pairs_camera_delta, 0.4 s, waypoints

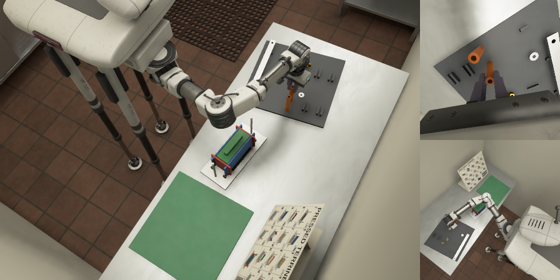R 335 -211 1542, 10 45 89, -77 -53 35, 17. Base. Camera 1416, -9 -44 -89

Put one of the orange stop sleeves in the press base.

position x=-3 y=-8 z=-16 grip=-6 | base forward=+0 left=+0 turn_left=+0.0
